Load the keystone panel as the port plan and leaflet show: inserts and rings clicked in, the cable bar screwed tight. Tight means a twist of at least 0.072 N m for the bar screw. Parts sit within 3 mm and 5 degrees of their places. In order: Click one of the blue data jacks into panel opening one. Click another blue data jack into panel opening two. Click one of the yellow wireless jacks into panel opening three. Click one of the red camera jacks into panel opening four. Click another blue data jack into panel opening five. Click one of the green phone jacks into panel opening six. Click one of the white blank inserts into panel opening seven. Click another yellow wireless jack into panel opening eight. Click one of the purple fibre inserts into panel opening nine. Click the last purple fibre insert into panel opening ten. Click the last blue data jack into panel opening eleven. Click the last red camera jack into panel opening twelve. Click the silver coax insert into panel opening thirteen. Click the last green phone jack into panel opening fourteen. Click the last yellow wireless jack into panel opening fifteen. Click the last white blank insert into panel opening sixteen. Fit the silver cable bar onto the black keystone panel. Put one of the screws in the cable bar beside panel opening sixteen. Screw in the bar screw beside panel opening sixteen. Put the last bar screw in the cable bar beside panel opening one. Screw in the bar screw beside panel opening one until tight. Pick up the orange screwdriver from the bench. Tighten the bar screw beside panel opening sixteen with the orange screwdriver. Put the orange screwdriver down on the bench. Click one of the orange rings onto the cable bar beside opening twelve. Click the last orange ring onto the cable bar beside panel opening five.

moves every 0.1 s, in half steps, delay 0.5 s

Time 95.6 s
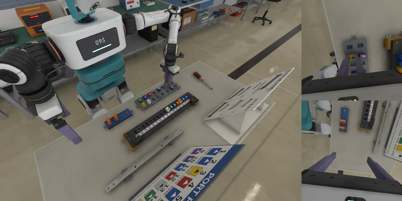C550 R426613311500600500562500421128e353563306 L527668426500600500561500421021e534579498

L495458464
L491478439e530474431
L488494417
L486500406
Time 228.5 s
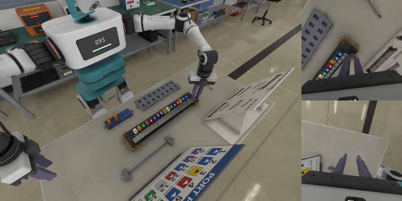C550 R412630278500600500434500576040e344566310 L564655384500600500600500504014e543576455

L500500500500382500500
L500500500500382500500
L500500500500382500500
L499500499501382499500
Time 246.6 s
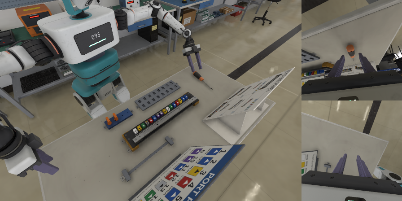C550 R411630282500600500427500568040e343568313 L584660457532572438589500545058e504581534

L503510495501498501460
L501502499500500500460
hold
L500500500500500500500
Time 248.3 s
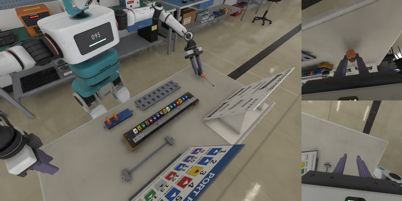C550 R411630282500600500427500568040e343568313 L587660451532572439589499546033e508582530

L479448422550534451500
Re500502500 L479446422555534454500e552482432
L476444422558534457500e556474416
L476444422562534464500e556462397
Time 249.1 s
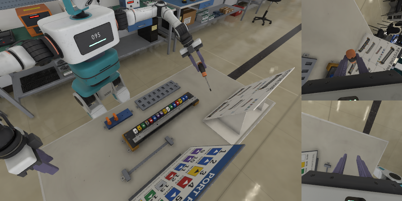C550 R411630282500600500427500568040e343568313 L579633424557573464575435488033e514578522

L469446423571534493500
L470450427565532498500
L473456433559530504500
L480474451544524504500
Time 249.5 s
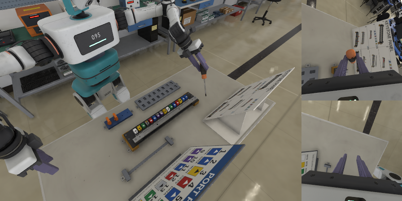C550 R411630282500600500427500568040e343568313 L574622409565573482554437444033e525569496

L488502468527516503500
L495526486514508501500
L499538496
L499530499
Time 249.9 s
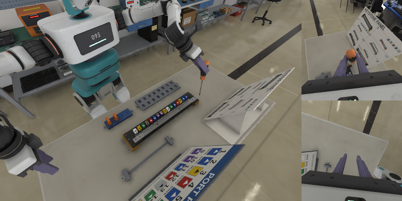C550 R411630282500600500427500568040e343568313 L568611392567574505533476409033e524557464

hold
hold
L501504501
L503510500
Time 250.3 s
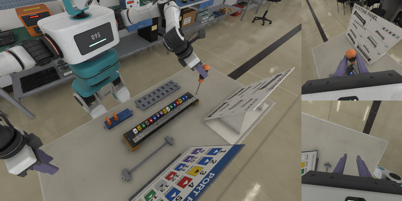C550 R411630282500600500427500568040e343568313 L565611385567573515521501402033e520556450

L500512500
L500510500
L500508500
L500508500
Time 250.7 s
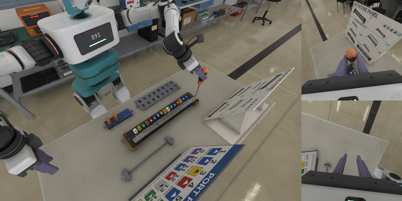C550 R411630282500600500427500568040e343568313 L565614385567573514521500402033e520557450

L500508500500506500500
L500508500500512500500
L501508499499518501500
L501508499500524503500
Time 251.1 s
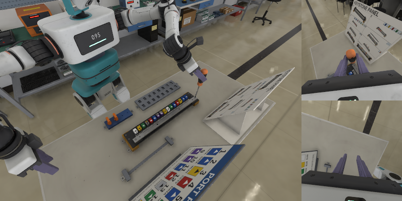C550 R411630282500600500427500568040e343568313 L565616385567573514521500402033e520558450

L501508499501528501500
L501508499500528500500
L501508499499528501500
L501508499500530503500
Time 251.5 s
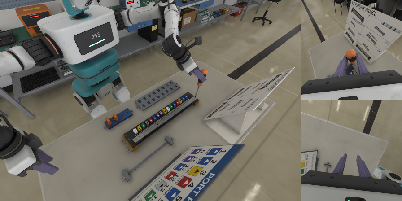C550 R411630282500600500427500568040e343568313 L565617385568573510515500401033e521558451

L501508499501530501500
L500508497500530500500
L501508499500530500500
L501508499500528500500
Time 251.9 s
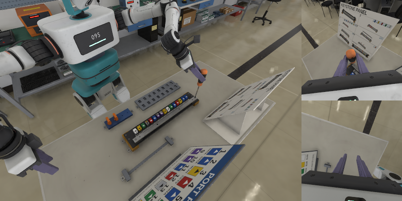C550 R411630282500600500427500568040e343568313 L565617384569573498497500400033e523558460

L501508499500522500500
L500508497500514500500
L501508499500508500500
hold
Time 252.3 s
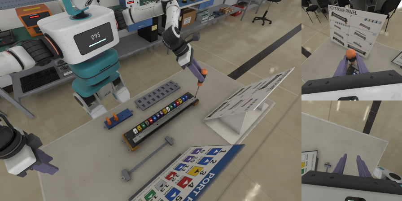C550 R411630282500600500427500568040e343568313 L565617384566573482474500404033e525558470

L500508500500496500500
L500506500500490500500
L500504500500488500500
L500498500501488501500
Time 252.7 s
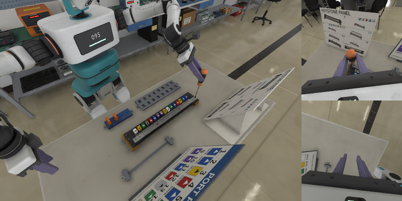C550 R411630282500600500427500568040e343568313 L565617384563573474462500408033e526559476

L500488500
L500480500500498500500
L500482500
hold
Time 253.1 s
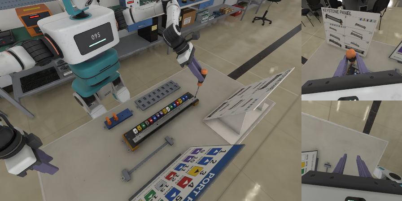C550 R411630282500600500427500568040e343568313 L565617384564573476464500407033e526559475

hold
hold
L493486495
L484476488500502500500
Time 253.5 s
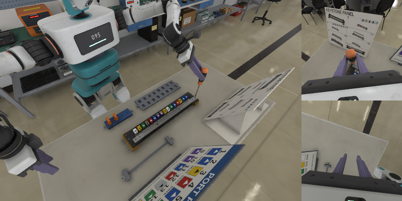C550 R411630282500600500427500568040e343568313 L565614384565573480470500405033e525558473

L464482471500506500500
L442494455500512500500e492484467
L424498442500514500500
L416500435500516500500
L413502432500518500500
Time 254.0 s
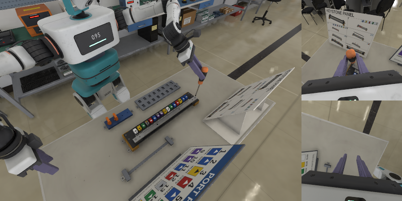C550 R411630282500600500427500568040e343568313 L565613384565573479470500405033e525557472

L412500431499518501500
L411500432499516501500
L412500434500518500500
L413500432500518500500
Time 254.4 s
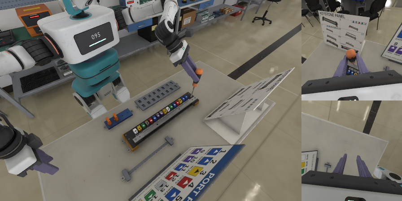C550 R411630282500600500427500568040e343568313 L553610375563573475463500407033e523554465

L413500432499518501500
L411500432500516500500
L412500434499516499500
L411498432497518500500
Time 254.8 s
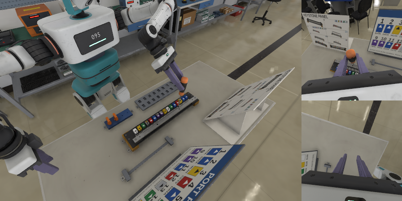C550 R411630282500600500427500568040e343568313 L536610361560573468452500412033e519553452

L412498434499518501500
L412500434500518500500
L413500432500518500500
L423500440497516500500
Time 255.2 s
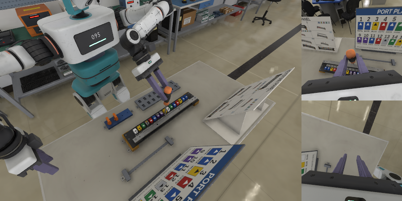C550 R411630282500600500427500568040e343568313 L514610344555574460440500420033e512552438

L436504452497512500500
L459514469500508500500
L481520485500504500500
L493514495
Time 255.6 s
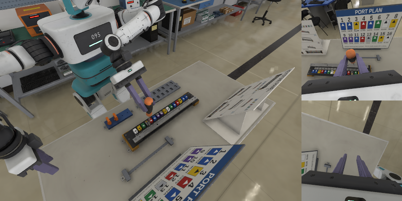C550 R411630282500600500427500568040e343568313 L497610331550573454432500427033e502553424

L497506500
hold
hold
hold
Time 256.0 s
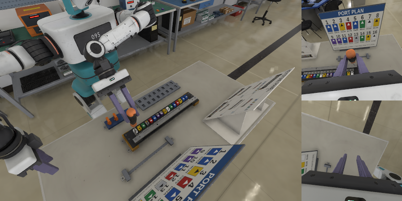C550 R411630282500600500427500568040e343568313 L481612319544573449424500435033e492555416

hold
L501500501
hold
hold
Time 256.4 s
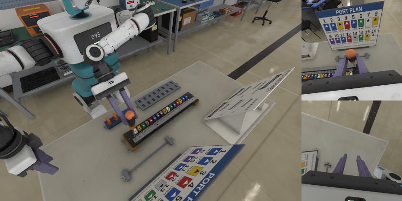C550 R411630282500600500427500568040e343568313 L480614318544573448424500435033e492556415

hold
L501504499
L501508499
L501510499
L500510500
L500510500
L500510500500502500500
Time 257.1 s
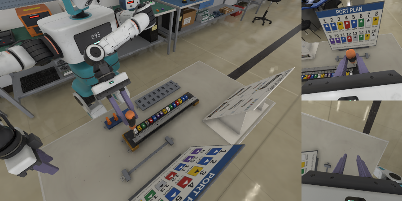C550 R411630282500600500427500568040e343568313 L480614318544573448424500435033e492556415

L500508500501506501500
L500508500501510501500
L500508500501518501500
L500508500500524500500
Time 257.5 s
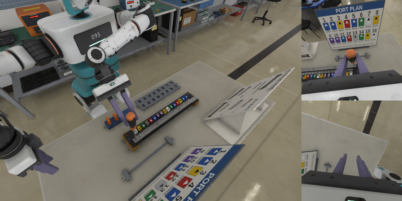C550 R411630282500600500427500568040e343568313 L481616318544573448424500435033e492557415

L500508500501526501500
L500508500503526500500
L499508499503528500500
L500508500501528499500
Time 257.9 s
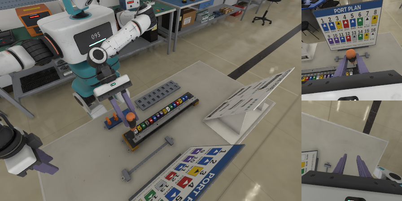C550 R411630282500600500427500568040e343568313 L481617318542573446421500438033e494558416

L500508500500528500500
L500508500501528501500
L499508499503528500500
L499508499501526499500
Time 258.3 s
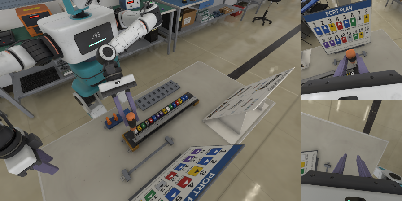C550 R411630282500600500427500568040e343568313 L481617318531573439411500454033e501558421

L500508500501520499500
L500508500500514500500
L500508500501508501500
hold
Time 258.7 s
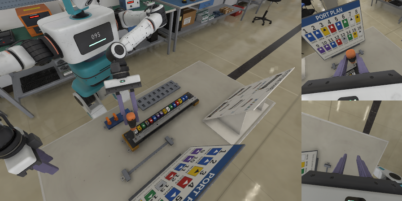C550 R411630282500600500427500568040e343568313 L480617318518573434404499473033e507560427

L500508500501498499500
L500506500501492499500
L501504499501488501500
L503498500501488501500
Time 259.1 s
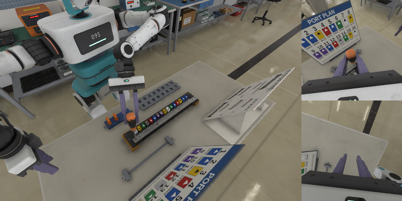C550 R411630282500600500427500568040e343568313 L480617318509573432401500486033e510562430

L500488500500492500500
L500480500501496499500
L500484500
hold
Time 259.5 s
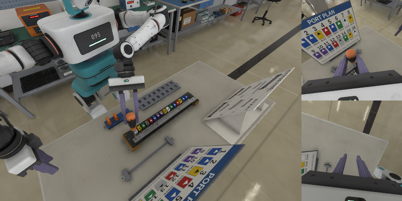C550 R411630282500600500427500568040e343568313 L480617318510573432401500485033e509561429

L500498500499500501500
hold
L500496500
L500480500
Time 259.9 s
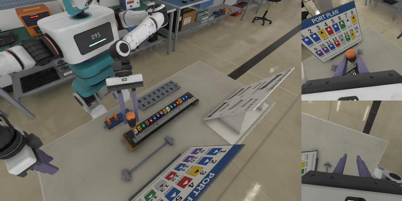C550 R411630282500600500427500568040e343568313 L480615318514573433402500479033e508559428

L501462501
L509462510498494504500
L518478524498486510500
L534498542496476520500
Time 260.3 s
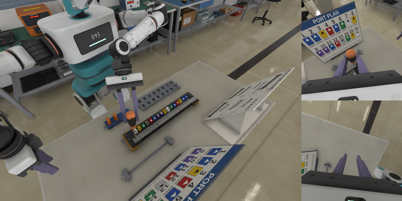C550 R411630282500600500427500568040e343568313 L480614318514573433402500479033e508559428

L549514561494468527500
L559524573492460534500
L563528578492456536500
L565530579492456536500
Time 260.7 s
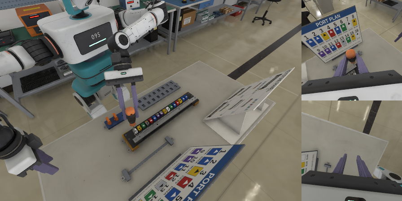C550 R411630282500600500427500568040e343568313 L481608319514573433403498477033e508556429

L566530581492456536500
L566528581492456536500e531528590
L565528579491456535500e523526589
L563528580491456535500
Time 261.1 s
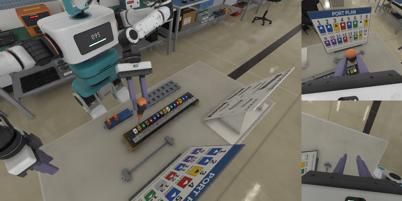C550 R411630282500600500427500568040e343568313 L491609331516573433413478456033e517559442

L563528580491456535500
L565528579489456536500
L565528579489456536500
L566528581489456536500
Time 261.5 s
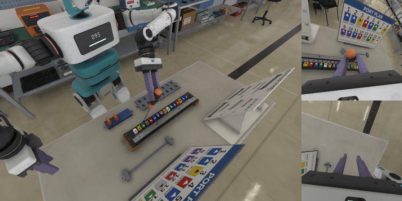C550 R411630282500600500427500568040e343568313 L505616349518573434442454433033e526566461

L565526579488456535500
L565528579488456535500e476516585
L565528579488456535500e471508582
L566528581488456535500
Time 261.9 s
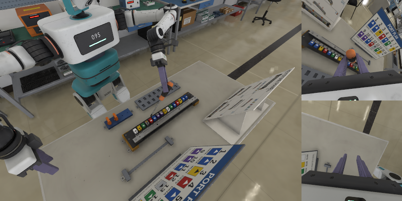C550 R411630282500600500427500568040e343568313 L519622366521572434481437425033e528574483

L566528581488456535500
L565528579488454535500
L565528579488454535500
L563526580485456535500
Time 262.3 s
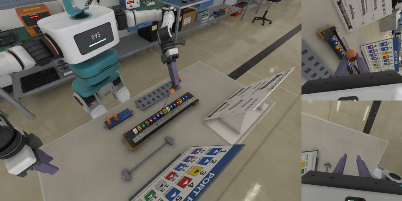C550 R411630282500600500427500568040e343568313 L534628384523572435525431432033e524579503

L566526581484456533500
L566526581485456532500
L566528581487456533500
L565528579485456535500
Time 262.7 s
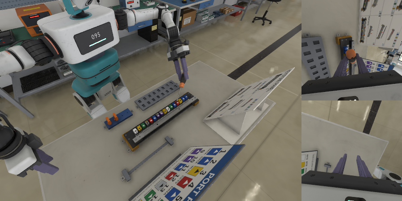C550 R411630282500600500427500568040e343568313 L548634402526573436563437454033e516581519

L563528580484456533500
L564526582484456533500
L563528580485456532500
L557532570485460529500
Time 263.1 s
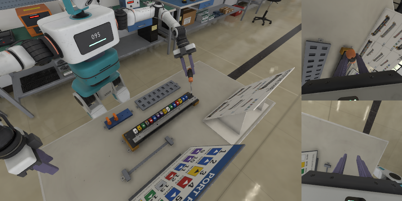C550 R411630282500600500427500568040e343568313 L562641420528572437588454487033e509581529

L548540557489468523500
L529558536493480514500
L515574516497490505500
L505570506
